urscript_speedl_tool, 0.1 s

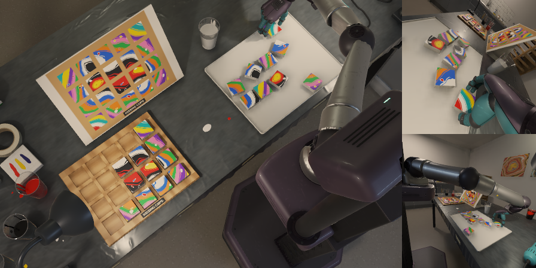R 258 1421 920, 0 100 0, -82 0 -57, 58, tips 15 11 124, 24 83 125, 6 84 125, -10 41 65, -22 39 58. Base. Camera 1448, 0 94 34, 100 0 0

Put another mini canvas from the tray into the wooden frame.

speedl(in_tool([0.000, 0.000, 0.007, 0.00, 0.00, 0.00]), a=5)
rq_move(102)
set_thumb([0.000, 0.000, 0.000])
set_index([0.000, 0.000, 0.000])
set_middle([0.000, 0.000, 0.000])
set_ring([0.000, 0.000, 0.000])
set_little([0.000, 0.000, 0.000])
set_base([0.000, 0.000, 0.00])
